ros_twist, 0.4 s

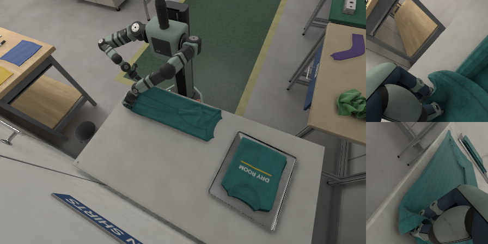R 322 -99 815, 1 6 -100, 11 99 6, 1, tips 13 29 106, 18 42 106, 5 43 106, -11 40 103. L 516 -105 815, -1 3 -100, -10 99 3, 1, tips 14 -28 105, 18 -42 105, 4 -42 106, -11 -39 103. Base. Camera 930 626 1859, -38 -26 -89, -44 89 -8

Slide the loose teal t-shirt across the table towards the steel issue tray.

right_twist: {linear: {x: 0.000, y: 0.002, z: 0.004}, angular: {x: 0.00, y: 0.00, z: 0.00}}
right_gripper: {position: 0.000}
right_thumb: {thumb_x: 0.001, thumb_y: 0.003, thumb_z: -0.007}
right_index: {index_x: -0.001, index_y: -0.003, index_z: -0.003}
right_middle: {middle_x: 0.000, middle_y: 0.000, middle_z: 0.000}
right_ring: {ring_x: 0.000, ring_y: 0.000, ring_z: 0.000}
left_twist: {linear: {x: 0.000, y: 0.003, z: 0.005}, angular: {x: 0.00, y: 0.00, z: 0.00}}
left_gripper: {position: 0.000}
left_thumb: {thumb_x: 0.000, thumb_y: -0.003, thumb_z: -0.001}
left_index: {index_x: 0.001, index_y: 0.003, index_z: -0.003}
left_middle: {middle_x: 0.001, middle_y: 0.002, middle_z: -0.002}
left_ring: {ring_x: 0.000, ring_y: 0.000, ring_z: 0.000}
cmd_vel: {linear: {x: 0.000, y: 0.000}, angular: {z: 0.000}}
